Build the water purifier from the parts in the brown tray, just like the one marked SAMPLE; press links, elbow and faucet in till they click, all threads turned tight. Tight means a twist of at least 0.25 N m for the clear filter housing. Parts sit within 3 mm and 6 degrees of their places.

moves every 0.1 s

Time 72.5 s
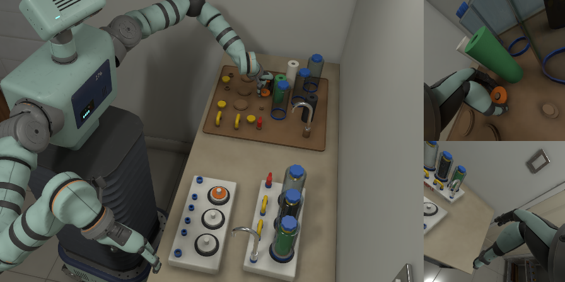C548 R459694346500600500592500462081t513490603i518589604m503590605e381697348 L551766555500600500421500439038t513487604i518436606m503436605e481688585

L499476500i500503499
L499462500
L499451500i500502500
L496448497500501500500
L492451492500503500500
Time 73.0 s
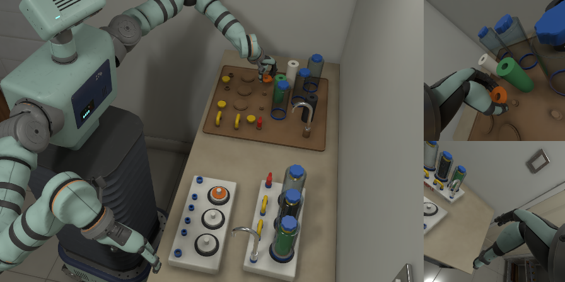C548 R459694346500600500592500462081t513490603i518589604m503590605e381697348 L550745555501600499420500439037t513487605i518436605m503436605e477678588

L482468479500508501500
L472486465500512501500
L467495459500514500500e501496498
L466498458500515500500e503497497
L465499458500515501500
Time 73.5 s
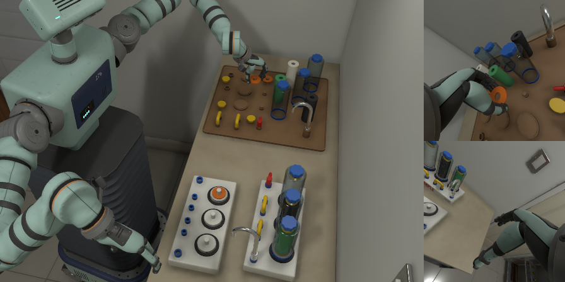C548 R459694346500600500592500462081t513490603i518589604m503590605e381697348 L536737537501600500409501458037t513487605i518436605m503436605e476673589

L465500458500515501500
L465500458500515500500
L466500457499515500500
L468499456499515501500
L469499455500515501500
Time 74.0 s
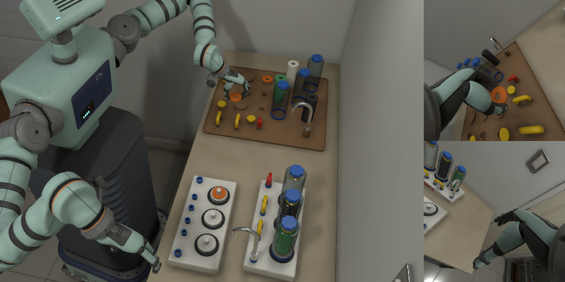C548 R459694346500600500592500462081t513490603i518589604m503590605e381697348 L518737513501600500401501486037t513487605i518436605m503436605e483677583

L471499454500515501500
L474499452499515500500
L477499451499515500500
L480499451500516501500
L483499450500516500500
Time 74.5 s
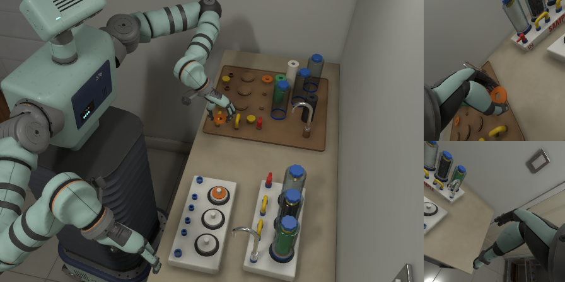C548 R459694346500600500592500462081t513490603i518589604m503590605e381697348 L504737487500600501401500515037t513487605i518436605m503436605e496685563

L486498449499515500500
L489498448499515500500
L492499448499516500500
L495499448499516500500
L498498448499515500500
